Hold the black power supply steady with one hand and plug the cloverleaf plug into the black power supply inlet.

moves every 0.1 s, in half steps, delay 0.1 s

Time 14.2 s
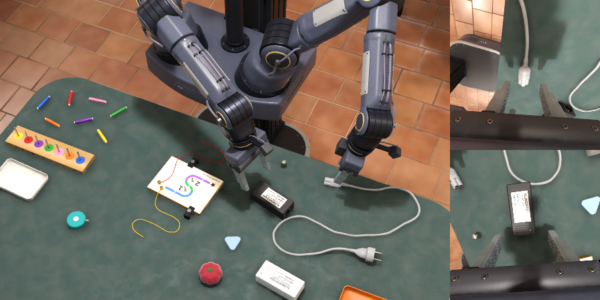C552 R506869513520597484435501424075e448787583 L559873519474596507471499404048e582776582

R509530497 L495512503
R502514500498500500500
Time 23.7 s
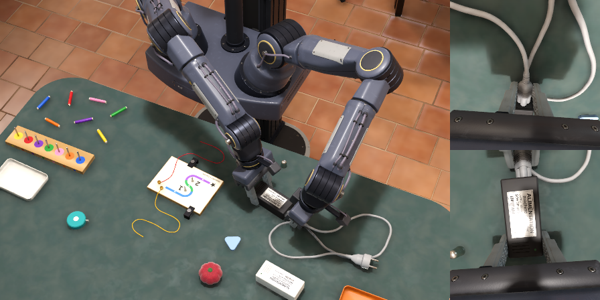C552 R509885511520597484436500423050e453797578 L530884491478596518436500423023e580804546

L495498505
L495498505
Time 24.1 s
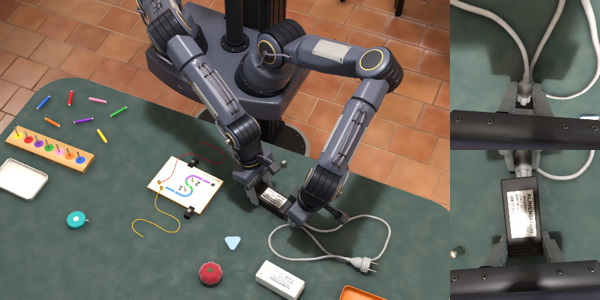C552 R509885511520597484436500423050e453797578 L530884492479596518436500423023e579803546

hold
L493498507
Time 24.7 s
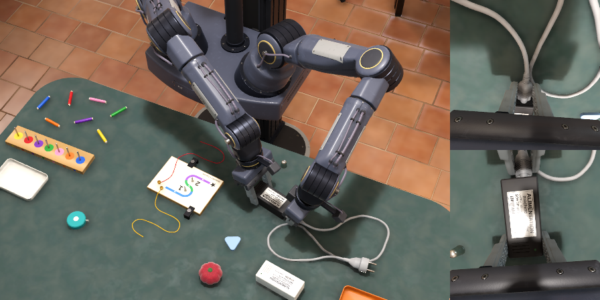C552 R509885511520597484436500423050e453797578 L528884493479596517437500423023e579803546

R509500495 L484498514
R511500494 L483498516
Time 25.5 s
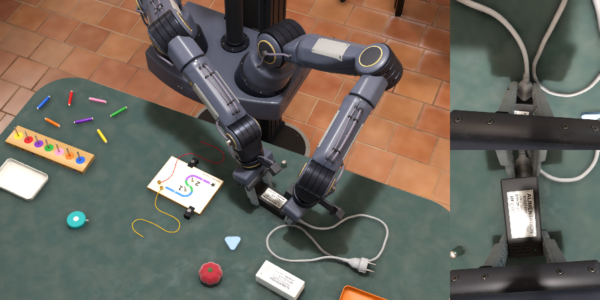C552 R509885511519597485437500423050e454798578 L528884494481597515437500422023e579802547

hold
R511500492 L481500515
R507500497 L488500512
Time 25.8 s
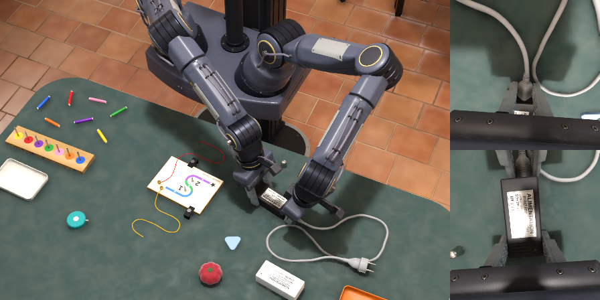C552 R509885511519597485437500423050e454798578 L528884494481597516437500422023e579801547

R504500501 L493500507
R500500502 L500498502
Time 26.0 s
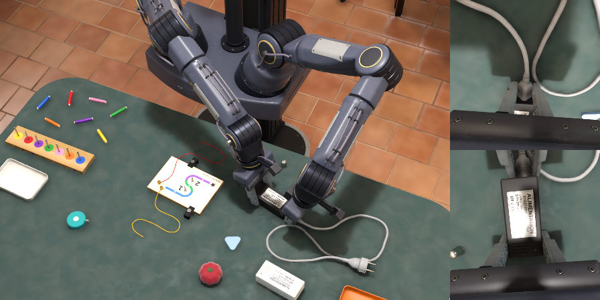C552 R509885511519597485437500423050e454798578 L527884494480597517437500423023e579802547

R500500502 L502498500
L504498499
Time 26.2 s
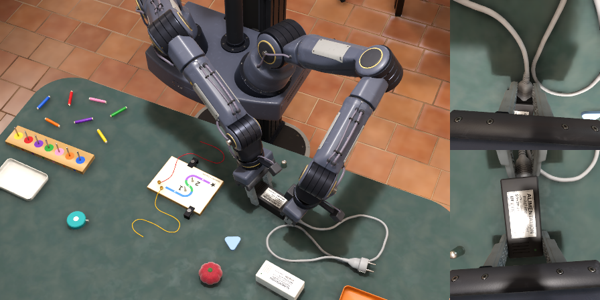C552 R509885511519597484436500423050e454798578 L527884494479596518436500423023e579802546

L502498500
L499498504
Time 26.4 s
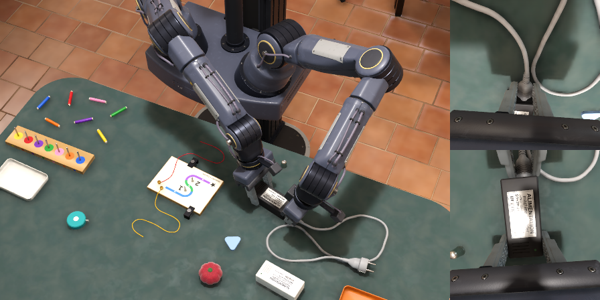C552 R509885511519597484436500423050e454798578 L527884493479596518436500423023e579803546

R497500504 L497498504
hold
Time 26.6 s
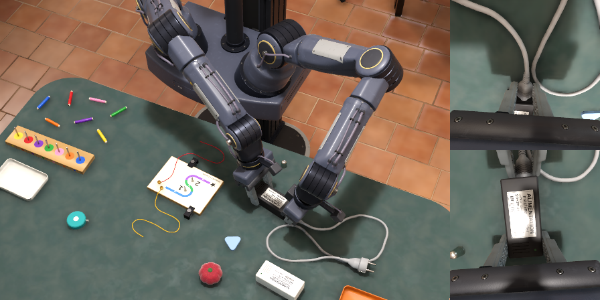C552 R509885511519597484436500423050e454798578 L528884494479596518436500423023e579803546

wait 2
R500500502498500498524 L499500504500500502525
hold
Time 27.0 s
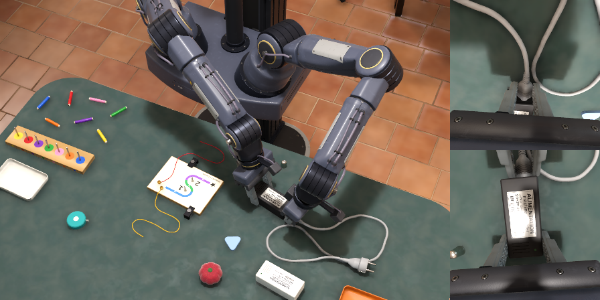C552 R509885511519597484436500423050e454798578 L527884494479596518436500423023e579803546

hold
L498498502
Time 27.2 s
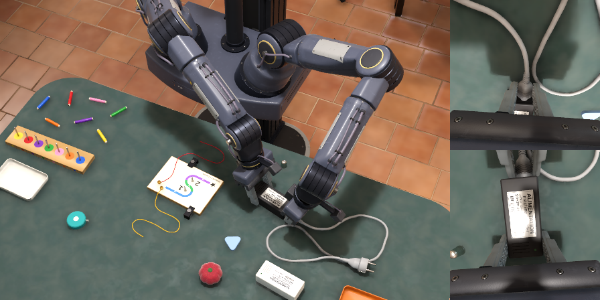C552 R509885511519597484436500423050e454798578 L527884494478596518436500423023e579803547

L498498502
hold
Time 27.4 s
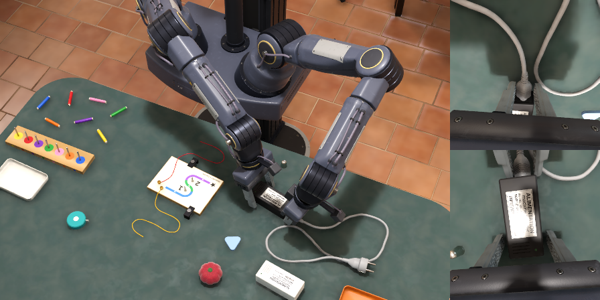C552 R509885511519597484436500423074e453798578 L527884494478596518436500423036e579803547

L500498502500500500500
hold
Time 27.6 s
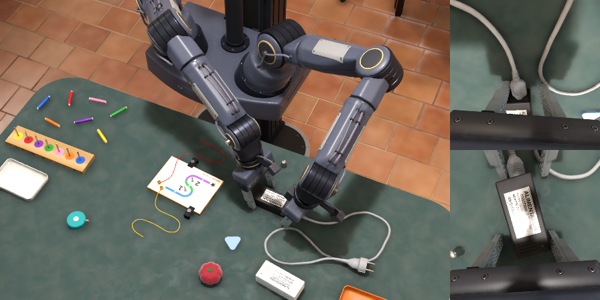C552 R509885511520597484436500423074e453798578 L527884494478596518436500423048e579803547

R497488504 L502488500
R495470505 L504470499
R493446509 L507446497
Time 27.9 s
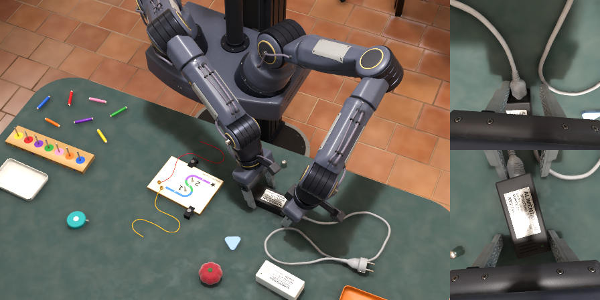C552 R509885511520597484436500423074e453797578 L527884494478596518436500423048e579803547

R490428511 L509426495
R488416510 L511416494
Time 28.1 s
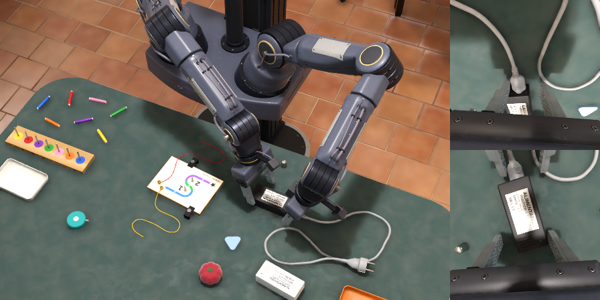C552 R508879512520597483436500423074e452794580 L528878493478596518436500423048e579800548

R490416511 L509418493
R493432509 L507432497
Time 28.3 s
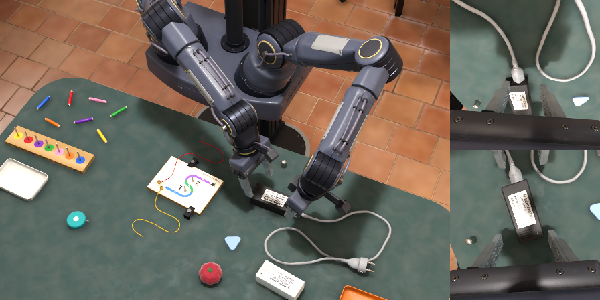C552 R507871512520597483436500423074e450790582 L529870492478596518436500423048e578797549

R495450505 L504448499
R497466504 L502466498
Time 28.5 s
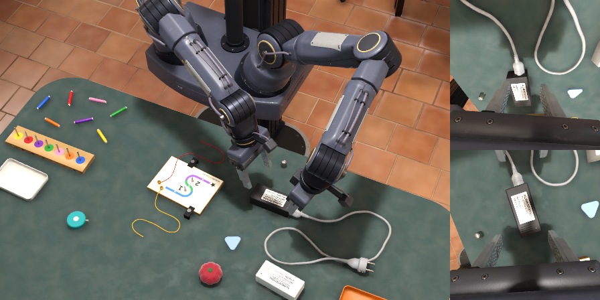C552 R506863513520597483436500423074e449786584 L530863492478596518436500423048e577794550

L500486502
L500496502
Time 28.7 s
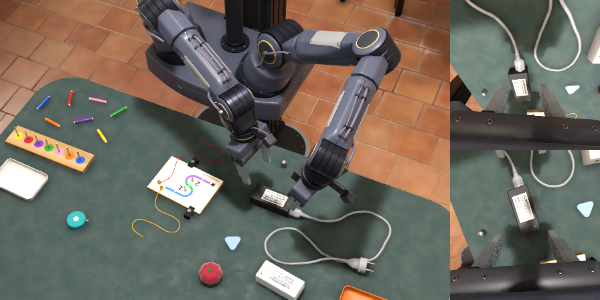C552 R506860513520597483436500423074e449785585 L530859491478596518436500423048e577793551

hold
hold
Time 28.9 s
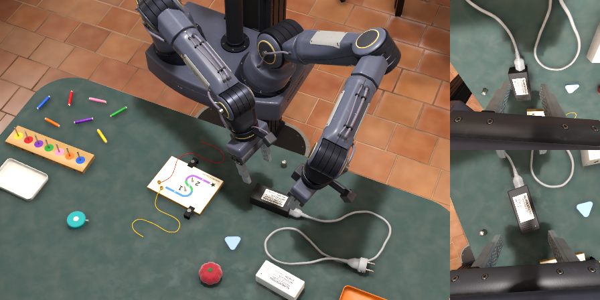C552 R506859513520597484436500423074e449785585 L531858491478596518436500423048e577793551

R497498504
hold
hold
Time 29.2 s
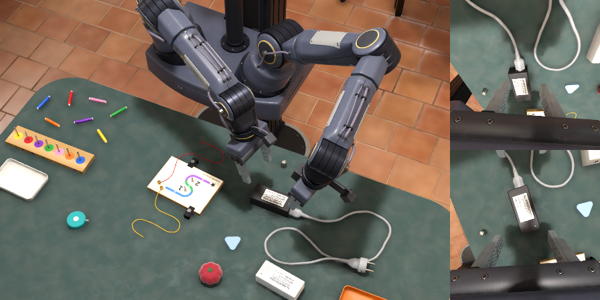C552 R506859513520597484436500423074e449785585 L531858491478596518436500423048e577793551

hold
hold
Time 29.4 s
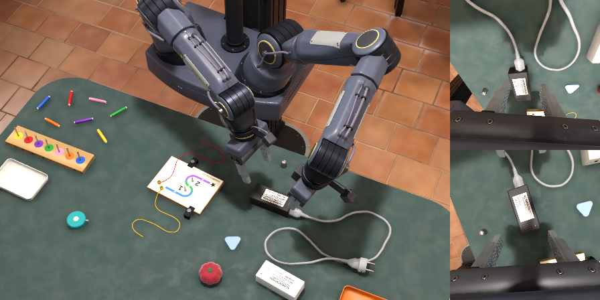C552 R506859513520597484436500423074e449785585 L531858491478596518436500423048e577793551

hold
hold
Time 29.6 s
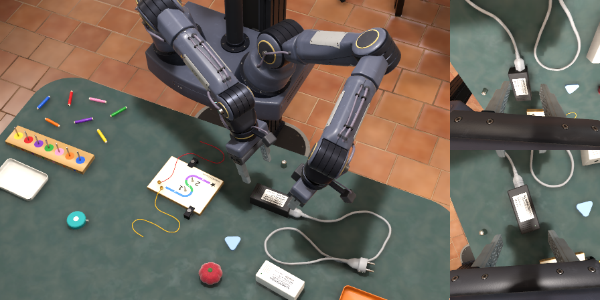C552 R506859513520597484436500423074e449785585 L531858491478596518436500423048e577793551

hold
hold
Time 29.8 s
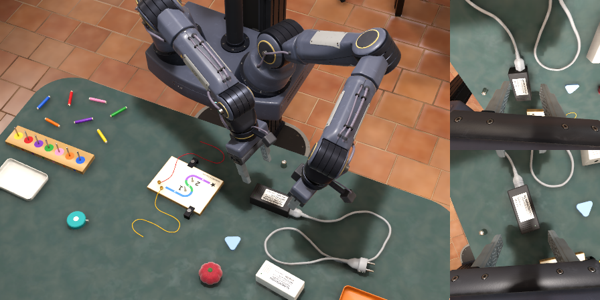C552 R506859513520597484436500423074e449785585 L531858491478596518436500423048e577793551

hold
hold
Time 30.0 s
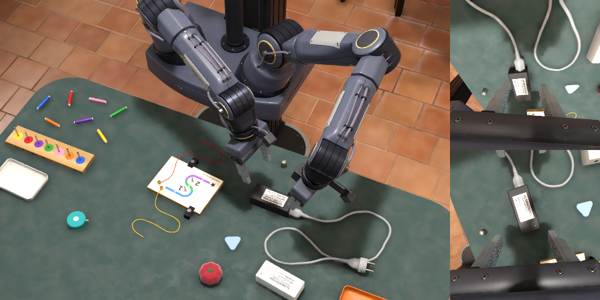C552 R506859513520597484436500423074e449785585 L531858491478596518436500423048e577793551

done
